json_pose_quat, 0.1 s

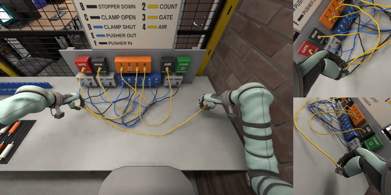R 431 -287 96, 4 -4 -100, 76 65 0, 6, tips 13 29 104, 20 47 105, 5 48 105. L 434 332 97, 2 5 -100, -93 37 0, 6, tips 13 -29 104, 20 -48 105, 6 -48 106. Base. Head 0 45. Camera 133 0 552, 62 0 -78, 0 -100 0
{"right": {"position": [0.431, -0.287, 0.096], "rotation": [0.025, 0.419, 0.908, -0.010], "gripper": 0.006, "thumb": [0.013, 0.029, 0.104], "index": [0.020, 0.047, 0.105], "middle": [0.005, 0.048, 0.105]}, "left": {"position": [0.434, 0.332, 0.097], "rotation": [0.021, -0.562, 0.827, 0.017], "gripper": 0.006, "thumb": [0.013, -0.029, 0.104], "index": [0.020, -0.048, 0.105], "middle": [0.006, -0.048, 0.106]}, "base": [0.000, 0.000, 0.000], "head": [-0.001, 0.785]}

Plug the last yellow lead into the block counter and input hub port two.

{"right": {"position": [0.430, -0.287, 0.096], "gripper": 0.000, "thumb": [0.015, 0.048, 0.097], "index": [0.018, 0.038, 0.102], "middle": [0.004, 0.039, 0.101]}, "left": {"position": [0.433, 0.331, 0.097], "gripper": 0.000, "thumb": [0.015, -0.048, 0.097], "index": [0.018, -0.040, 0.102], "middle": [0.005, -0.039, 0.101]}}
